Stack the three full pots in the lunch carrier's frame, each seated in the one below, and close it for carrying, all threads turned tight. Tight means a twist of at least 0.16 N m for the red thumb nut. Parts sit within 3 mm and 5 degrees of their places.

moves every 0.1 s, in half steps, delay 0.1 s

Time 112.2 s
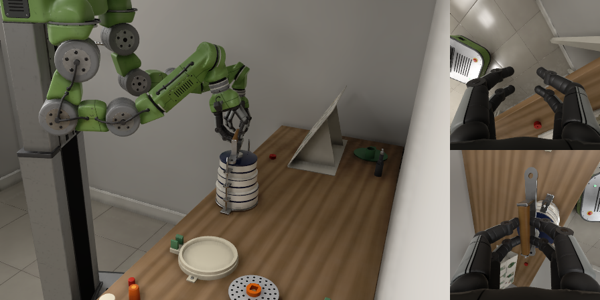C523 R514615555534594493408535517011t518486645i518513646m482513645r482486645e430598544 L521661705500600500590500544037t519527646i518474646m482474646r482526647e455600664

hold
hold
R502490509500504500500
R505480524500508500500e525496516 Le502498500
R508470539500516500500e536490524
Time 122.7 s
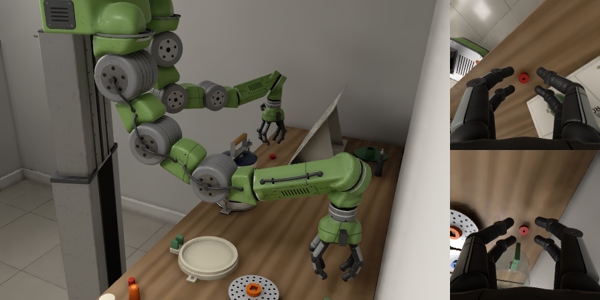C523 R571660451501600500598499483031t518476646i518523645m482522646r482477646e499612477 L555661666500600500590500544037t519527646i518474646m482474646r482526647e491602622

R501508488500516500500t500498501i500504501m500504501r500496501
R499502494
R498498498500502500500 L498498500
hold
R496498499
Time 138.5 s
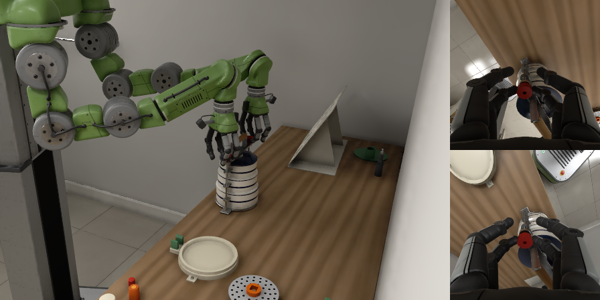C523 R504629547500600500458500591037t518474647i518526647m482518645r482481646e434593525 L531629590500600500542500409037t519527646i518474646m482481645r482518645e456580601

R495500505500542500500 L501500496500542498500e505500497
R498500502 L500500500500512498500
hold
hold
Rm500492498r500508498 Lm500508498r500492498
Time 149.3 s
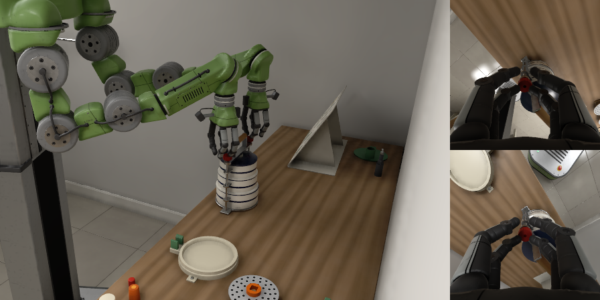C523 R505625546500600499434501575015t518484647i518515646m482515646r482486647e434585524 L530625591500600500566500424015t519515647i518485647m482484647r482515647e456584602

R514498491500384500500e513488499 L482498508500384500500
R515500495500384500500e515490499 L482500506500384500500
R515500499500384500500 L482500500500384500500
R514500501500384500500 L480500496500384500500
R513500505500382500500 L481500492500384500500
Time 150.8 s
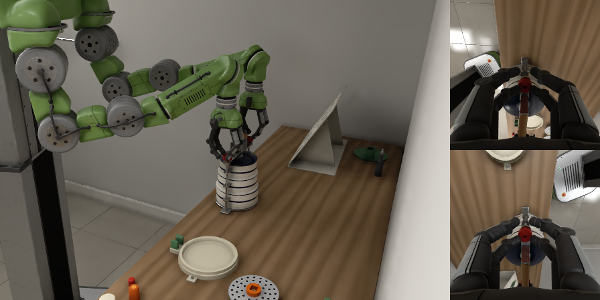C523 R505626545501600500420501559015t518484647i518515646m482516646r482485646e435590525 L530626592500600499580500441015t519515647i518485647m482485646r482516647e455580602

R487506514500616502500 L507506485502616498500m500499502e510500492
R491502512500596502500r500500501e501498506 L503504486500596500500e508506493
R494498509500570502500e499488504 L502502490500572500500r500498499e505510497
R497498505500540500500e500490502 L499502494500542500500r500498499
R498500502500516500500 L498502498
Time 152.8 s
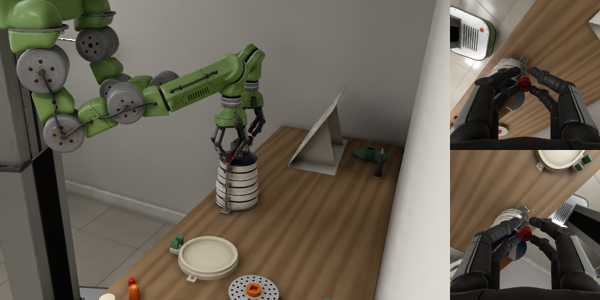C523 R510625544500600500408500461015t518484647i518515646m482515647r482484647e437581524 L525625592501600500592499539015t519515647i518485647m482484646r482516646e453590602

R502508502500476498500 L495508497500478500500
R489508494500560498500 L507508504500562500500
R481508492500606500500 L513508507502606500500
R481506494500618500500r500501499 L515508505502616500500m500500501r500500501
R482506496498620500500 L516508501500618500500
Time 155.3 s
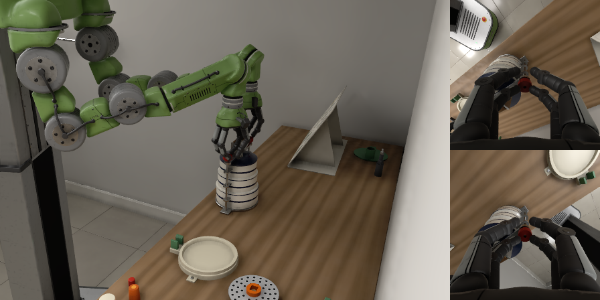C523 R511625545500600500422500437015t518484647i518515646m482516647r482484647e438581525 L524625592501600500578500563015t519515647i518485647m482484646r482516646e452590602

R489508494500562498500 L505508503500562500500
R483508492500608500500 L513508507502608500500
R481508494500618500500 L515508505502620500500m500500501
R480506498500620500500 L516508501502620500500r500499501
R479506502500620502500 L517508498500620500500
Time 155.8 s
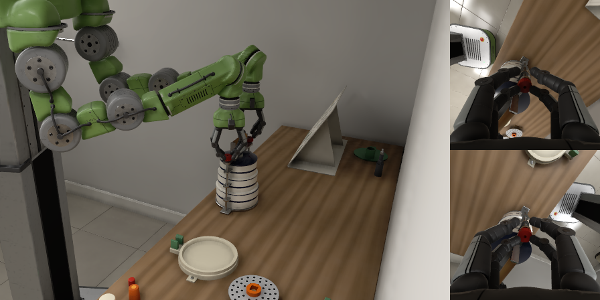C523 R507626544501600500401501511015t518484647i518515646m482515646r482484646e436587524 L527626593501600500599499489015t519515647i518485647m482485646r482516646e454586602

R481506504500620502500 L516508493500620500500
R484506509500620502500 L512508490502622500500m500500501e507466495
R485506511500620502500r500501501 L511508488502622500500e508480493
R489506514500614502500r500501501 L507508485500616500500e510496492
R491502512500596502500 L503504486500596498500r500499500e506504493
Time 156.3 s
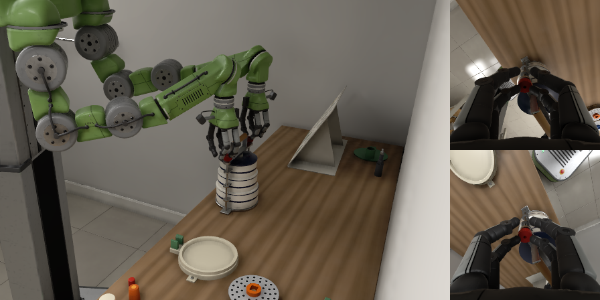C523 R504626546501600500451500587015t518484647i518515646m482516646r482484646e435592525 L531626590500600500550500413015t519515647i518485647m482485647r482516647e456579602

R494500511500572502500r500501501 L500502490500572498500e501498494
R495500505500540502500 L499502494500542500500e501498496
R496500501500516500500 L498502498500518500500
Lr500499500
hold
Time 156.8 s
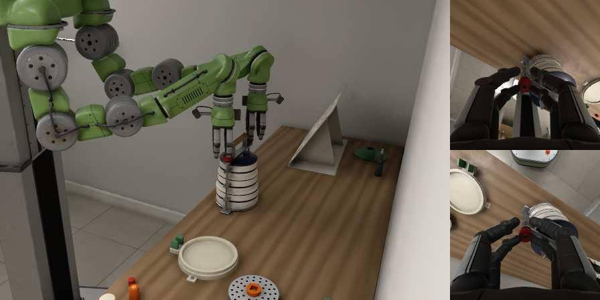C523 R503626548501600499491501600015t518484647i518515646m482516647r482485647e435591526 L531625589500600500509500400015t519515647i518485647m482484647r482516647e457579600

R496500499502496502500 L498502502500498500500
R497498497500478502500 L497498503500478500500
R499494494500452500500r500500499 L496496507500454498500
R502494490500422500500 L493496513500422498500
R505496487500398500500r500499499 L488496516500398500500
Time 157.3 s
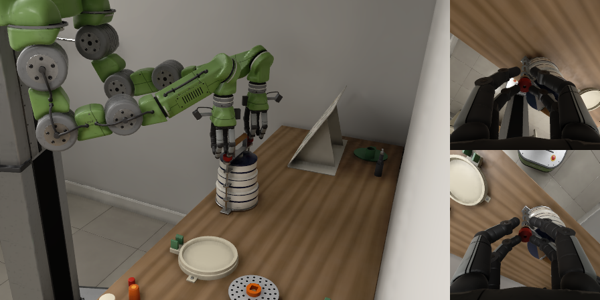C523 R504625547500600500468500595015t518484647i518515646m482515647r482485647e434590526 L531625590500600500532500405015t519515647i518485647m482484647r482515647e456580601

R507498485500386500500r500499500 L486498515500386500500
R511498486500384500500e503490497 L485498511500384500500r500500499e495516505
R512498490500384500500e509500498 L482500506500384500500e491506504
R515498495500384500500e510504500 L481498504500384500500e487498503
R515498499500384500500e512504501 L479500502500384500500e487498501
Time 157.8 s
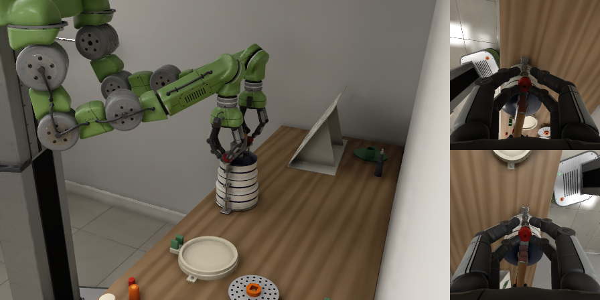C523 R507625544500600500401500513015t518484647i518515646m482515647r482485646e436586524 L527625593501600500599499487015t519515647i518485647m482484647r482515646e453584602

R516498501500382500500e512504503 L480498498500384500500e488498499
R513504505500382500500e514504503 L481504492500384502500e490504498
R511506506500398500500e512504503 L484506490500398502500e493502496
R502508502500476500500 L495508497500476500500e496490499
R489510494500562500500 L505510503500560500500e503482503
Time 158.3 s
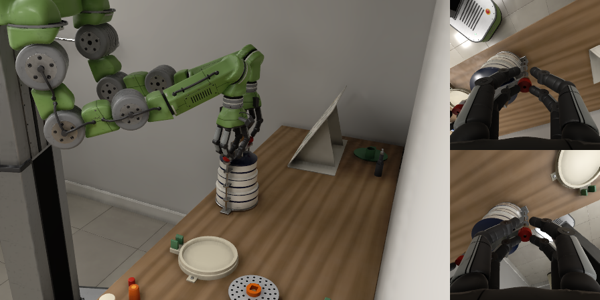C523 R511625545500600500422500438015t518484647i518515646m482515647r482485646e440586525 L524625592501600500579500562015t519515647i518485647m482485647r482516646e450584602

R481510492500608500500 L515510507500606500500m500499500e512482503
R481510492498618500500 L517510506502618500500r500499500e516488501
R482508496498620502500 L518508502502620500500r500499501e519492498
R482508500500620502500r500499502 L517508498502620500500e517496498
R481508504500620502500 L515508495502620500500r500499501e517500496
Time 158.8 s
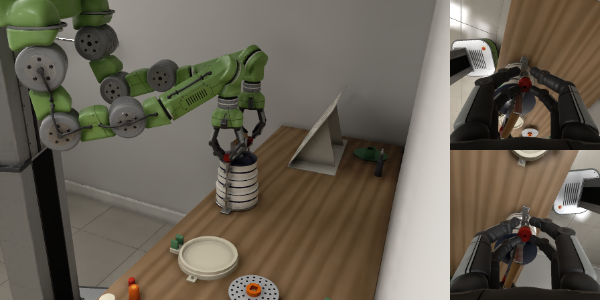C523 R507626545501600500405501531015t518484647i518515646m482515647r482486645e437592525 L528626592500600499595499469015t519515647i518485647m482484646r482515646e453580603

R480508506500620502500 L512508490502620500500m500500501e516504493
R483508511500620502500r500497502 L509508488502620498500e512504492
R485508513500620502500 L507508485502620498500r500500501e510502492
R488504516502620502500 L503506484502620500500e508502491
R493502515502604502500r500496503 L499502485500606500500m500500501e506498493
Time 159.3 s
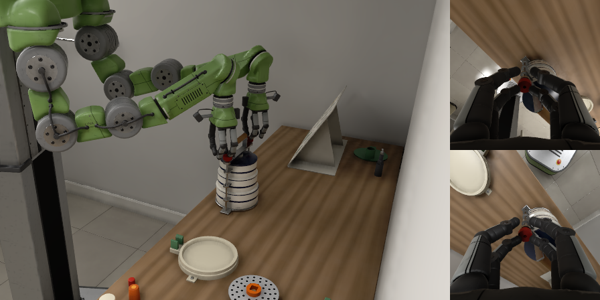C523 R504626547502600499470501595015t518484647i518515646m482515647r482486646e435592525 L531626589500600500530500405015t519515647i518485647m482484646r482515647e456579601

R495498503502526502500 L497498497500528500500
R496496491500442502500 L496496509500442500500
R499496484500396502500r500495502 L492496517500394500500
R506498483500384502500r500496501 L490496516500384498500
R509498486500384500500r500500499 L487498514500384500500
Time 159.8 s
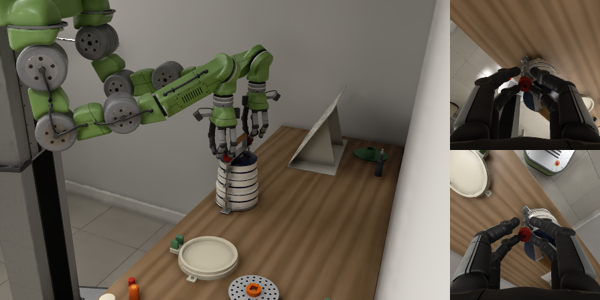C523 R504625546500600500443500582015t518484647i518515646m482515647r482482649e434587525 L530625591500600500557499418015t519515647i518485647m482484647r482515647e456582602

R511498488500384500500r500502498e503490497 L485500511500384500500m500500499r500500499e495514505
R512498492500384500500r500503498e508500500 L482498508500384500500e491502504
R513498495500382500500e512504501 L481498504500382500500e487498501
R515498497500382500500e512504501 L479500502500382502500e487498501
R516498501500384500500e512504501 L480500498500384502500e488498499
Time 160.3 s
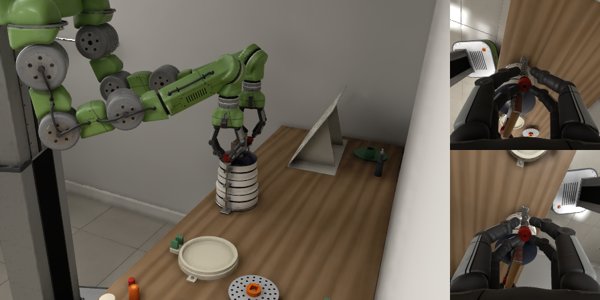C523 R508625544500600500400500491015t518484647i518515646m482515647r482484647e437585524 L526625593501600500600499509015t519515647i518485647m482484646r482515646e452584603

R515504505500384500500e514504503 L481502494500384500500e488500497
R511506506500398500500e512504503 L484506490500398500500e491506496
R500508500500476500500 L495508497500476500500
R489508494500562498500 L505508503502562500500
R481508492498608498500 L513508507502608502500m500500501
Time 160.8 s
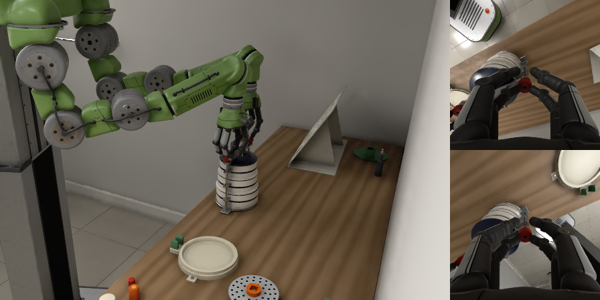C523 R510626545500600500413500451015t518484647i518515646m482515646r482484646e439587525 L525626592501600500587499548015t519515647i518485647m482485646r482516646e450584602

R481506494500618500500 L515508505502618502500
R480508498500620502500m500501500 L516508499500620500500e516488499
R482506500500620502500 L517508498500620500500r500499501e517496498
R481506504500620502500r500501501 L516508493502620500500e517500496
R482506508500620502500 L514508491502618500500e516500493
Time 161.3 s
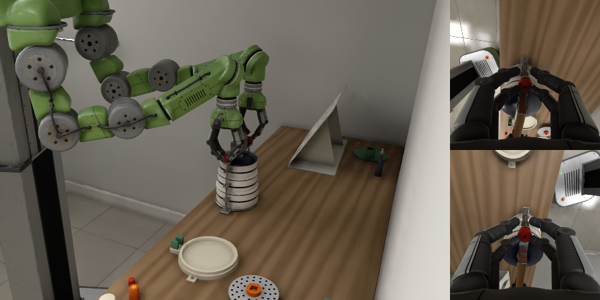C523 R506626545501600500414501551015t518484647i518515646m482516646r482484646e436592525 L529626592500600499586499449015t519515647i518485647m482484646r482516646e454579602

R485506511500620502500m500500501 L509508488502620500500m500500501e514504493
R487506514500616502500 L507508485500616500500e510504492
R489502512500596502500 L503504486500596498500e506504493
R492500510500570502500m500499500 L500502490500572498500m500500501e503502495
R495500505502540502500r500500501 L499502496500540500500e503502497
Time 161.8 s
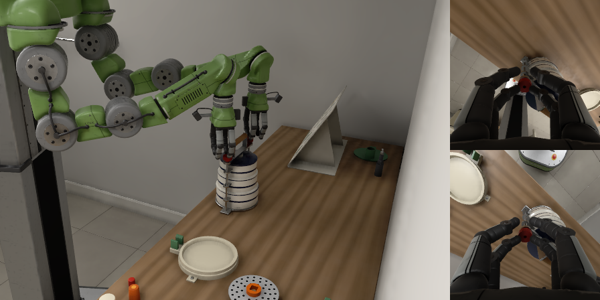C523 R503626548501600499484501599015t518484647i518515646m482516647r482485647e435591526 L531626589500600500515500401015t519515647i518485647m482484647r482516647e456579601

L498502500500516500500
hold
R496502501500502500500
Rm500499500r500499500
hold
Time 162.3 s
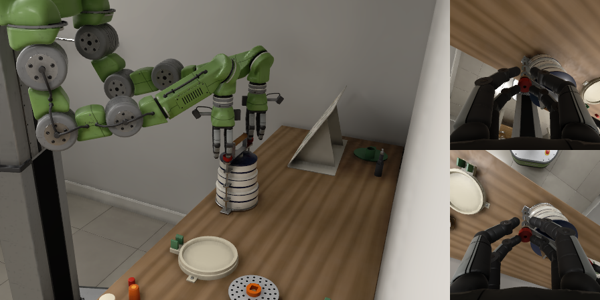C523 R503626548501600500491500600015t518484647i518515646m482516647r482485647e435591526 L531626589500600500509500400015t519515647i518485647m482485647r482516647e456579601

R496500499500498500500 L498502502500498500500r500499499
R497498497500478502500 L497498503500478500500m500499500
R499494494500454502500m500499499 L496496507500454500500
R503494488500422500500r500500499 L494496511500422498500
R505496485500398500500m500500499 L491496514502398498500r500501500
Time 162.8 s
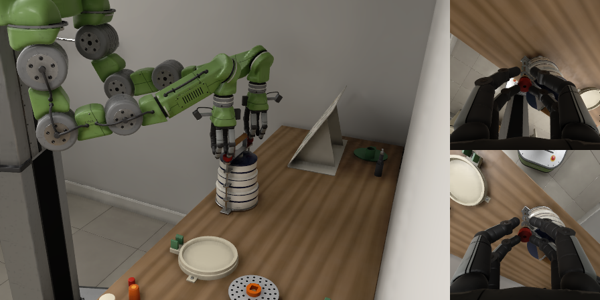C523 R504625547500600500460500592015t518484647i518515646m482515646r482484647e434589525 L531625590500600499540499408015t519515647i518485647m482484647r482515646e456581601

R507498485500386500500m500501500 L486498515500386500500
R509498488500384500500e505488497 L483498513500384500500m500501500e497516505
R512498492500384500500e506500499 L482500508500384500500e491506504
R515500495500384500500e510504500 L481498504500384500500e489498502
R515500497500384500500e512504501 L480500500500384502500e487498501
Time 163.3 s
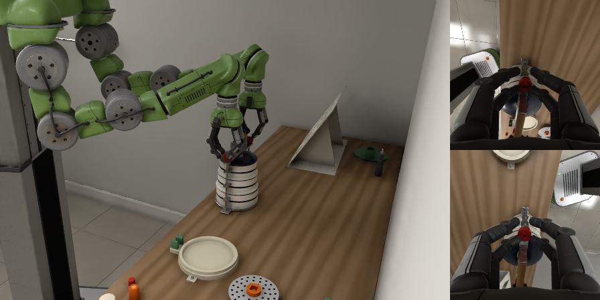C523 R507625544500600500403500523015t518484647i518515646m482515646r482484646e435586524 L528625593501600500597499477015t519515647i518485647m482485647r482516646e454585602

R514500501500382500500e512504501 L480500496500382502500e488498499
R513502505500382500500e512504503 L481502492500382500500e490502498
R513504507500398500500e512504503 L483504492500398500500e490502498
R502506502500476500500 L494508499500476500500
R489508494500562500500 L507510506500562500500
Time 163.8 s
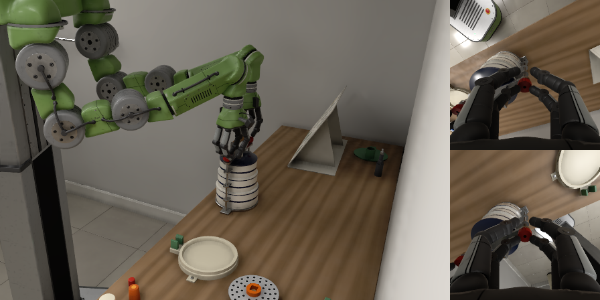C523 R511626545500600500425500434015t518484647i518515646m482515646r482484646e439586525 L524626592501600500575500566015t519515647i518485647m482485647r482516646e450585602

R483508492500608498500r500500501 L515510507502608500500m500499500
R481506494500618500500 L517510506502618500500
R482506496500618502500 L518510502502620500500e516486499
R482506500500618502500r500501501 L517508498502620500500r500499501e519496498
R481506504498620502500 L514508493502620500500e517502496
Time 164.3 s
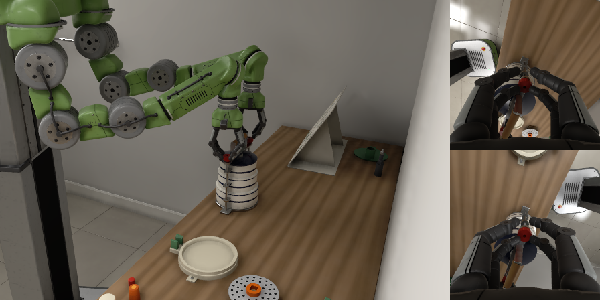C523 R506626545501600501405501531015t518484647i518515646m482515646r482484646e437592525 L528626592500600499595499468015t519515647i518485647m482484646r482516646e453580603

R482506506500620502500 L512508490502620500500e516504493
R483506511500618502500 L509508488502620500500m500500501r500500501e514504493
R485506513500618502500 L507508485502620500500e510502492
R490504516502620502500 L503506484500620500500e508500491
R493500515502604502500 L499502485500604500500m500500501e504500493
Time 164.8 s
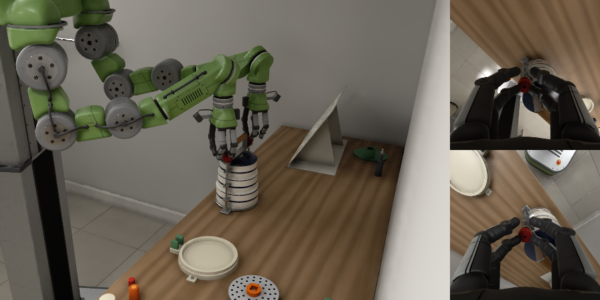C523 R504626547501600499470501595015t518484647i518515646m482516646r482485646e435592525 L531626589500600500530500405015t519515647i518485647m482484646r482515646e456579601

R495496505500526502500r500499501 L498498498500526498500
R497494493500440502500 L496496509500442498500
R501494484500394502500 L492496517500396500500
R504496482500384500500 L490496516500384500500
R507498485500384500500r500500499 L486498515500384500500
